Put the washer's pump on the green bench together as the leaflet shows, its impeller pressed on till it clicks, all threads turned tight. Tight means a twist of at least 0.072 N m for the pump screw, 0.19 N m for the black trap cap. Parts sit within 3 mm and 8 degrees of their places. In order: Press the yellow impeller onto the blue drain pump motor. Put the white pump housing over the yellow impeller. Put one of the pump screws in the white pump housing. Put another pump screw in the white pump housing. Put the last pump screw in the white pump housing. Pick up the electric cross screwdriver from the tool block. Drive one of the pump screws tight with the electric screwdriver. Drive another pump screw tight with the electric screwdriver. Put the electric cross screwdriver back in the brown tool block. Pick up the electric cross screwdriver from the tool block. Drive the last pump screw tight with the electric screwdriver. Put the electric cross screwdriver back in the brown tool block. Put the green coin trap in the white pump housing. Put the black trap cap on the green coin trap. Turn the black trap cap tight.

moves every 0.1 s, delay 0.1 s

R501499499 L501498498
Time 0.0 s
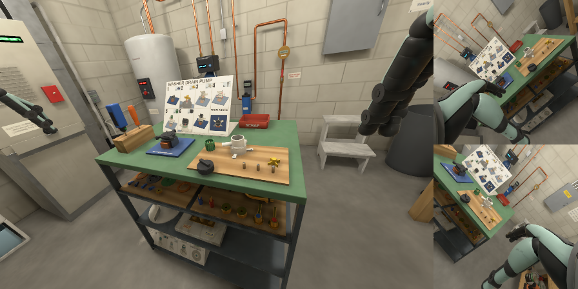C528 R531515268500600500531500595081t513490603i518589604m503590605e593495232 L424514300500600500469500405081t513510603i518411604m503410605e375526254 E519506

R500495498e500496496 L501495497
R500489496501500500500e500485488 L500488496501500500500e500491499
R500481494e500475482 L499480495e499482495
R500475494501500500500e499470481 L500474494501500500500e499474493
R500472496e497470482 L500471495e500472494
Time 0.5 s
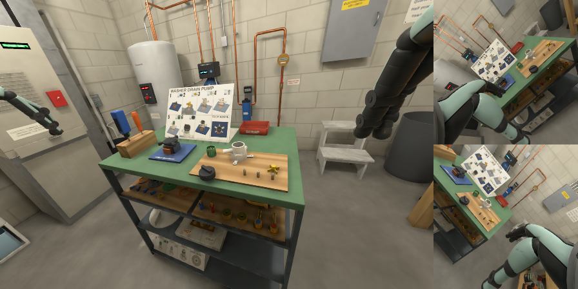C526 R532516272501600501531499595081t513490603i518589604m503590605e593494229 L425516304500600501469501405081t513510603i518411604m503410605e376528258 E519506

R501475499e497473486 L501473498e500473495
R501479500e498476490 L502478500e499475493
R501480501e499477491 L501480500e497475491
R501480499e499477491 L501480499e497475491
R501480498e499477492 L501479498e498475491
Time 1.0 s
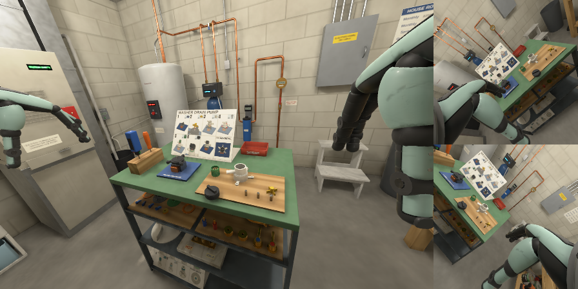C522 R535520281500600501532499595081t513490603i518589604m503590605e595496231 L429520314500600501468501405081t513510603i518411604m503410605e379530264 E519506

R501481499e498478493 L501480499e498475491
R501481500e498478493 L501481500e498475492
R502482501e498479494 L501481500e498475492
R502482501e498479494 L501480500e499474492
R501483500500500500500e498479494 L501483501500500500500e499475492
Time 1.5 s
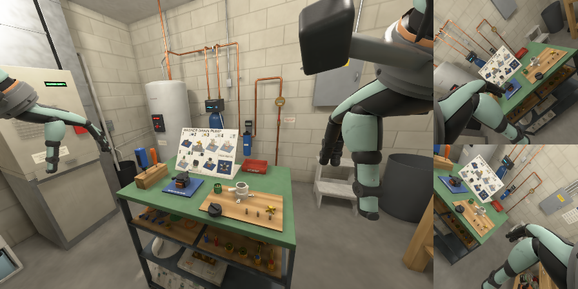C518 R539525291500600501532499595081t513490603i518589604m503590605e596498235 L432525324500600501467501405081t513510603i518411604m503410605e381531269 E519506

R501489500e499481496 L501489501e497478492
R502496501e500490498 L502495500500500500500
hold
R502500500499500501500 L501499500
L501497500500500500500
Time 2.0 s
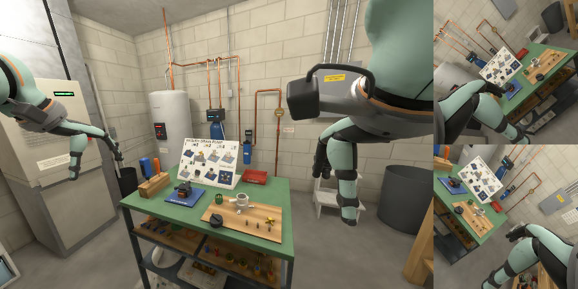C516 R540530295500600499533501595081t513490603i518589604m503590605e598500237 L434530329500600500467500406081t513510603i518411604m503410605e382532271 E519506

hold
hold
R500497497 B500503499
B501508496
L499499499 B503514493
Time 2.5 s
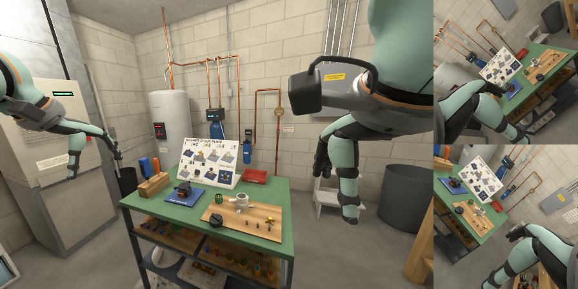C516 R540530295499600500533501595081t513490603i518589604m503590605e597500238 L434529329500600501467500406081t513510603i518411604m503410605e381532272 E519506

B504519491
B505525488
B506531485
B507536483
B508541481
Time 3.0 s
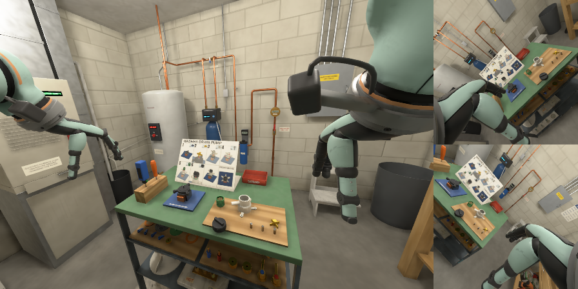C516 R540530295499600499532501595081t513490603i518589604m503590605e597500237 L434529329500600500467500405081t513510603i518411604m503410605e381532271 E519506

B509546478
B510551476
B511555474
B512558473
B512561471
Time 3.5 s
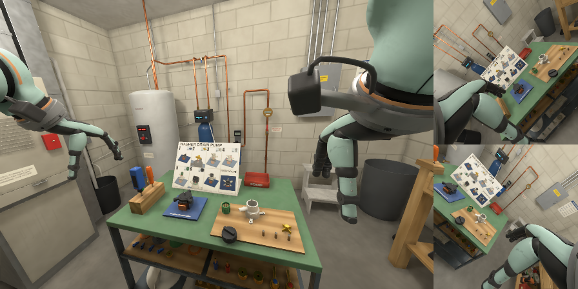C516 R540530295500600499533501595081t513490603i518589604m503590605e597500237 L434529329500600500467500406081t513510603i518411604m503410605e382532271 E519506

B513564470
B514566469
B514567468
B514569467
B514570467
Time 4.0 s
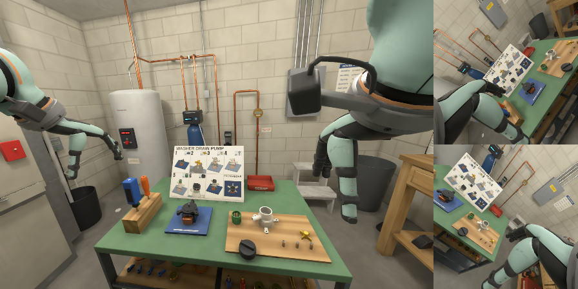C516 R540530295500600499533501595081t513490603i518589604m503590605e597500237 L434529329500600500467500406081t513510603i518411604m503410605e382532271 E519506

B515570467
B515570467
B514569467
B514568467
B514566468
